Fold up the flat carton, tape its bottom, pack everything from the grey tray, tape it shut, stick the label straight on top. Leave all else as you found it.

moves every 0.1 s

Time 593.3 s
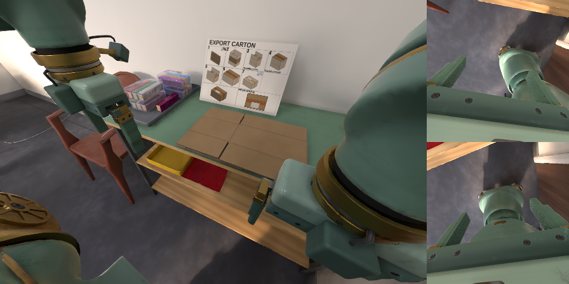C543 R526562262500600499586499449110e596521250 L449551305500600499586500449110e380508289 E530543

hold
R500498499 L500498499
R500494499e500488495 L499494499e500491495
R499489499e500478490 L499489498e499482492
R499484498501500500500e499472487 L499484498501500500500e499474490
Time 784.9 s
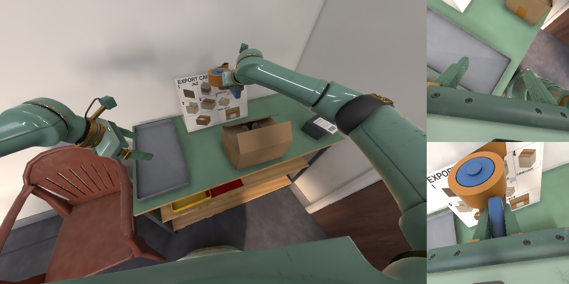C550 R514580397484564575598500521022e581551311 L442590320543582537565500424100e365546251 E493550

hold
hold
hold
hold
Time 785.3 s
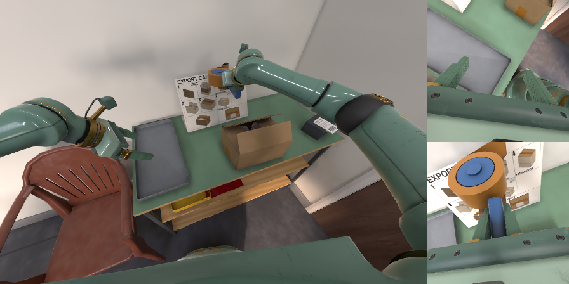C550 R514580397484564575598500521022e581551311 L443590320543582537565500424100e365546251 E493550

hold
hold
hold
R502498498501499499500 L502499500
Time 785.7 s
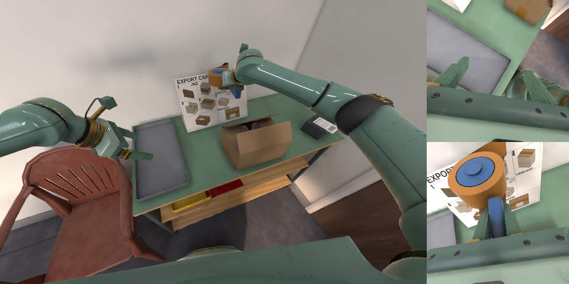C550 R514580397484564575598500521022e581551311 L443590320543582537565500424100e365546251 E493550

R511496498501492491500 L513500505500502500500
R522493498502485481500 L525501511500503500500
R530490499502481475500 L536501516500504500500
R532490498502479473500 L542501518500505500500
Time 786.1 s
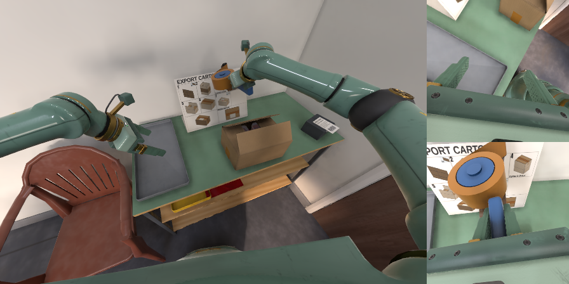C550 R523578396486569571586474543022e586547310 L454591326545582535561500421100e370548260 E493550

R533489498502477473500 L544501519500506500500
R533490497502477473500 L543501520501506500500
R533489498502477474500 L544501520501506500500
R532490498502476474500 L544501520501505500500
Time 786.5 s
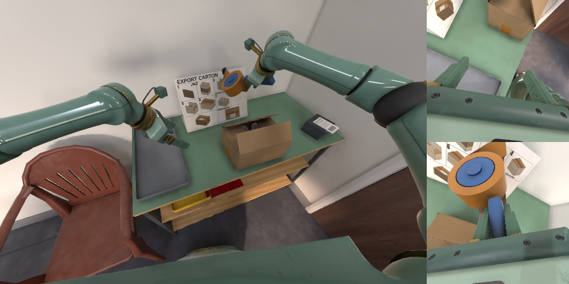C550 R537574395489573567551446567022e594542307 L472592334548582531554500416100e382550277 E493550

R532490498501475475500 L543501519500505500500
R531490497501474476500 L544501519500506499500
R531490497501474477500 L544501520501506499500
R532490498502474477500 L543502520501505500500
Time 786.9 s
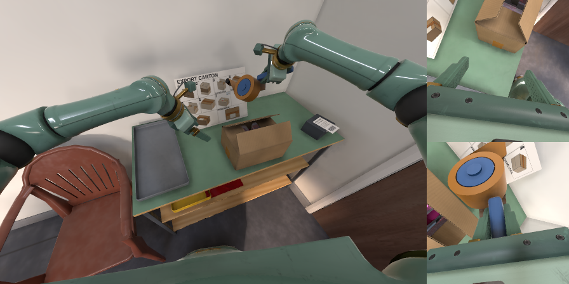C550 R550571394490577563500437578022e600539303 L490593343550582527547500412100e398552289 E493550

R532490498502473477500 L543502519501505500500
R532491497501473477500 L544501519501506500500
R532493496501473477500 L543501520501506499500
R532494496502473478500 L543501520500505499500
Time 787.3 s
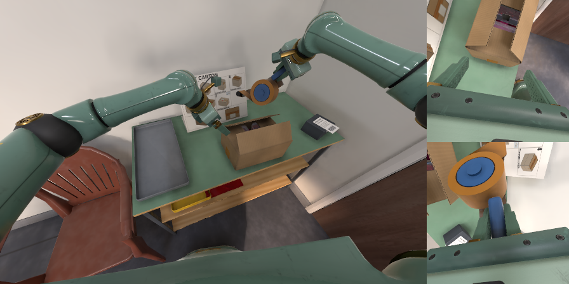C550 R563569394492580560450445567022e605537300 L508594351553582522539500408100e417553297 E493550

R532496495502471478500 L543503520500505500500
R531498494502471479500 L541504518501505500500
R532500493502471479500 L535512516501504500500
R531500492502471480500 L526521512501503500500
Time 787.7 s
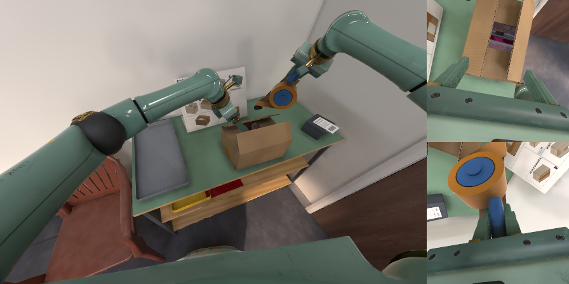C550 R577569391492581558414466536022e611538295 L524598358554582518533499406100e439554300 E493550

R531500492502470480500 L514527507
R531500492502469480500e512499489 L505531503
R531500493502470480500e511497489 L500533501
R530504492502471480500e510500490 L499533500501500499466
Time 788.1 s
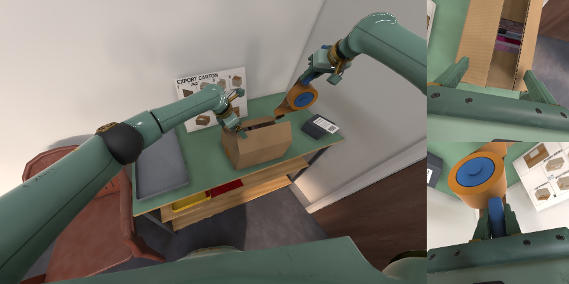C550 R590570389490582557400492494022e616538290 L527611360554582518532500405100e447559298 E493550

R525520492501473483500 L499530499
R516537493501478488500 L499526500
R506547494500487494500 L499524500
R498544495 L499522499
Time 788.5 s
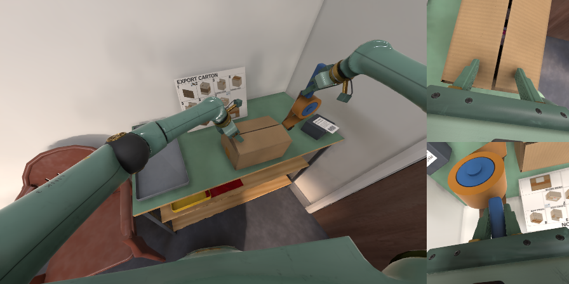C550 R595586387487583555405506468022e619543286 L527620360555581518532500405065e450565296 E493550

R496527497 L499515499
L499509499
R499499499500500500500
hold
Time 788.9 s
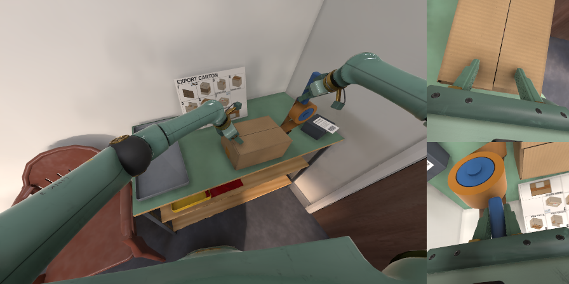C550 R595591386487583554405505468022e619546285 L527623360555581519532500405065e451566295 E493550

R498499499
R490504496
R481509493
R476507492
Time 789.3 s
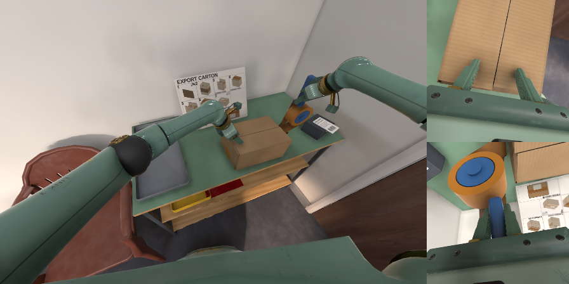C550 R589593384487583554405505469022e620546285 L527623360555581519532500405065e451566295 E493550

R478501493
R486498495
hold
hold
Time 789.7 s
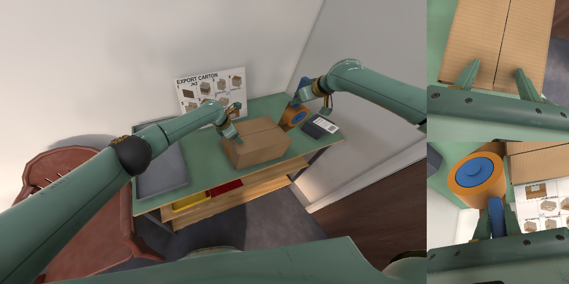C550 R586593383490582556406509469022e619547285 L527623360555581519532500405065e451566295 E493550

hold
R497498499
R498497499
R496487498499500502500
R493477497500500500500
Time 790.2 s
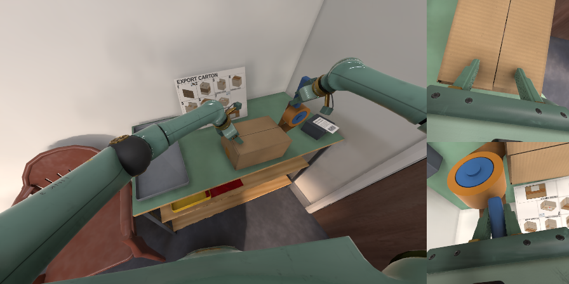C550 R586592383490583555406509469022e619546285 L527623360555581519532500405065e451566295 E493550

R491471497500500500500
R491472498500500500500
R488479497501499499500
R486486496501499497500
